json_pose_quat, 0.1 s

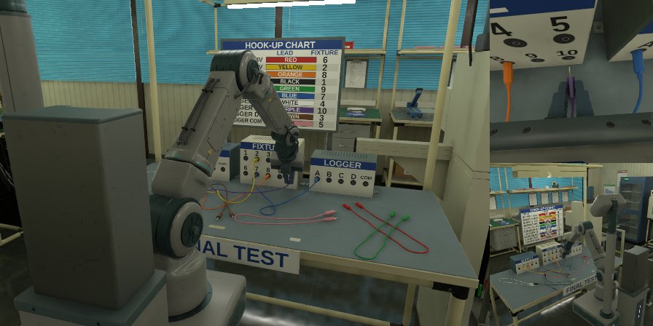R 712 -140 52, 50 -2 -87, -4 -100 0, 10. Base. Camera -499 -311 466, 93 26 -28, 27 -96 0
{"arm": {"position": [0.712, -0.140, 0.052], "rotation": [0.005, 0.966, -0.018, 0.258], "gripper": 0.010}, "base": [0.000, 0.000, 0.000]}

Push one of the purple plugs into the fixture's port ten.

{"arm": {"position": [0.715, -0.140, 0.052], "gripper": 0.000}, "base": [0.000, 0.000, -0.001]}
